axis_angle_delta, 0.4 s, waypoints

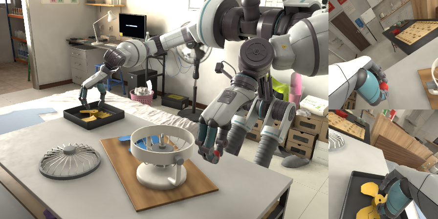R 553 -550 73, 1 0 -100, 90 -43 1, 40, tips 21 27 153, 35 87 155, 10 87 155. L 730 306 225, 1 1 -100, -100 -7 -1, 16, tips 21 -38 152, 33 -75 154, 9 -74 153. Camera 1283 684 586, -66 -66 -36, -72 70 3

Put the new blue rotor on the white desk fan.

right position: 0.4 7.5 3.0; rotation: 0.01 0.06 1.00 5.7; gripper: 5.6; thumb: 0.0 -0.7 0.0; index: -0.1 0.9 0.0; middle: 0.0 0.9 -0.1
left position: 0.0 0.0 0.0; gripper: 0.1; thumb: 0.1 -2.0 -0.7; index: -0.2 1.1 -0.4; middle: 0.0 1.0 -0.4
